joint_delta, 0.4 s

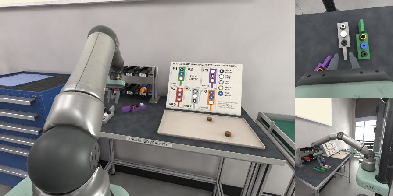R joints -14 52 4 62 3 88 16, 595 180 65, -39 -1 -92, -1 100 0, 34. Torso joints 482. Base. Camera -149 -199 385, 91 22 -35, 24 -97 1

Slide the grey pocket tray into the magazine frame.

R500514503490504513501500 B500500500
